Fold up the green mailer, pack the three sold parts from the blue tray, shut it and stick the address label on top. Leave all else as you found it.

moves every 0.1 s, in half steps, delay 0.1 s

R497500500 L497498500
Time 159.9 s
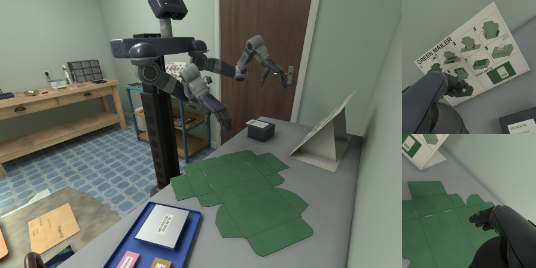C526 R510581434500600500584500445096t515488623i521606624m504606625r487607622l472604602e483573508 L587558502500600500416500555096t515512623i521394624m504394625r487393622l472396602e560552581

R497494500 L497492500
R497480500e502482499 L497480500e502482499
R497468500e498468501 L497470500e500468500
R497468500e497466500 L497468500e498468501
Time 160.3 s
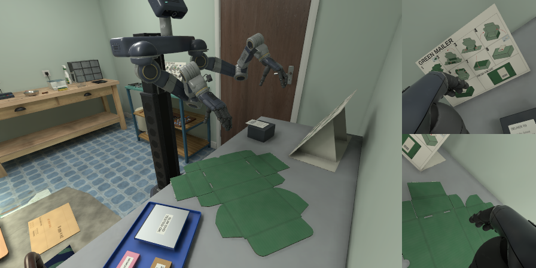C526 R510577434500600500584500445096t515488623i521606624m504606625r487607622l472604602e484569508 L588554502500600500416500555096t515512623i521394624m504394625r487393622l472396602e560548581

R497480500e499480498 L496478501e499480498
Re500492500
hold
hold
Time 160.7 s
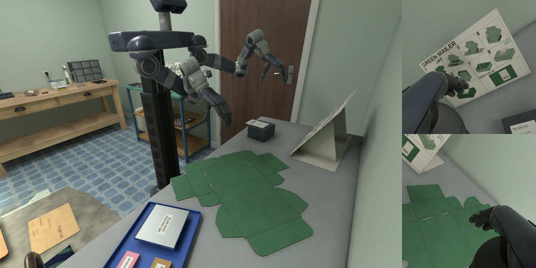C526 R510575434500600500584500445096t515488623i521606624m504606625r487607622l472604602e483567508 L587552502500600500416500555096t515512623i521394624m504394625r487393622l472396602e559546581

hold
hold
hold
R498496497499502498500
R501490492498504497500e502508486
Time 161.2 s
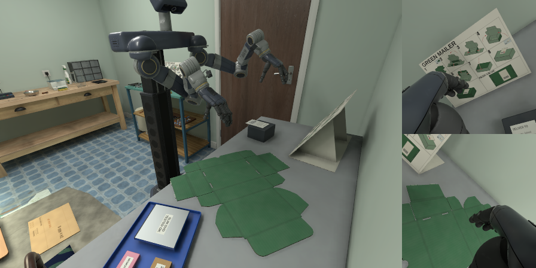C526 R510575434500600500583500445096t515488623i521606624m504606625r487607622l472604602e483567508 L587552502500600500416500555096t515512623i521394624m504394625r487393622l472396602e560545581

R506484488499506496500e502516473
R509480483498508494500e500520467
R509476480496512495500e497524461
R511476481496514495500e495528455
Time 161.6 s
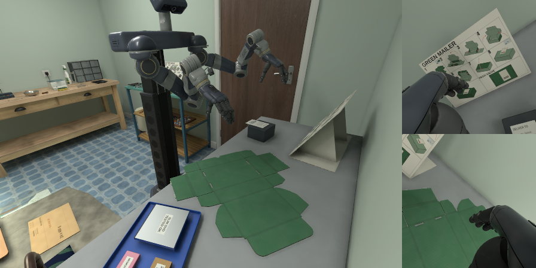C526 R512570430503600497579496439096t515488623i521606624m504606625r487607622l472604602e483571501 L587552502500600500416500555096t515512623i521394624m504394625r487393622l472396602e560545581

R514478482496514495500e490532449
R513482484496514495500e485534443
R513488487498514497500e480536442
R511498491499514498500e474536441
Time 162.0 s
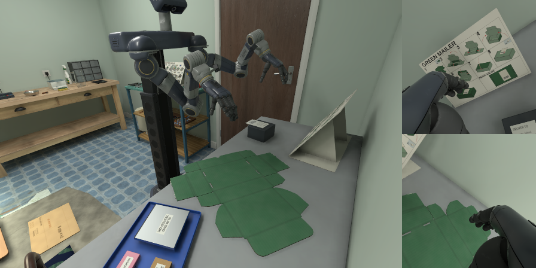C526 R516566427505600494572492431096t515488623i521606624m504606625r487607622l472604602e480579489 L587552502500600500416500555096t515512623i521394624m504394625r487393622l472396602e560545581

R509508498501516502500e467534442
R505518503502516503500e462532446
R501530507504516505500e457532449
R496540508505516509500e456528454
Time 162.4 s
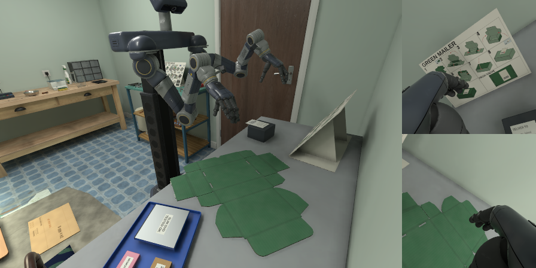C526 R518571428502600495563495423096t515488623i521606624m504606625r487607622l472604602e472586477 L587552502500600500416500555096t515512623i521394624m504394625r487393622l472396602e560546581

R492546512506516511500e456524461
R488552517507516509500e454522468
R485552517507516509500e456518474
R482550516507514509500e461514480 L497498500
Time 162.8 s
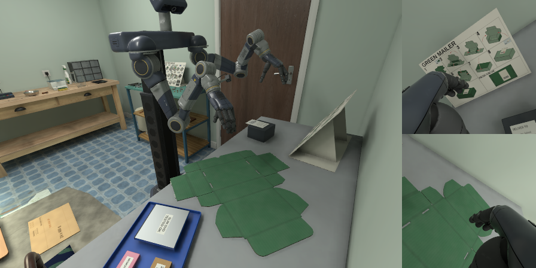C526 R515582431493600500553504415096t515488623i521606624m504606625r487607622l472604602e461591469 L587552502500600500416500555096t515512623i521394624m504394625r487393622l472396602e560545581

R482546516507512509500e468512485
R482540516505512509500e473508488
R486532514503510508500e479506493
R487522510504506505500e486504496
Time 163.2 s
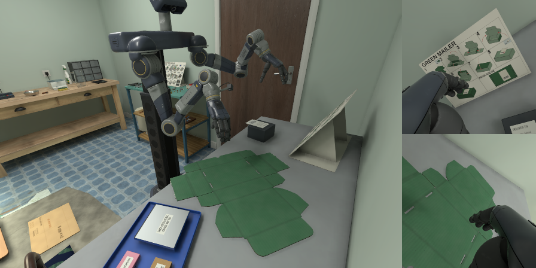C526 R512591435486599505544511411096t515488623i521606624m504606625r487607622l472604602e455593467 L587552502500600500416500555096t515512623i521394624m504394625r487393622l472396602e560546581

R492510506e493502498
Re499500498
R497500500500500500500
hold
hold
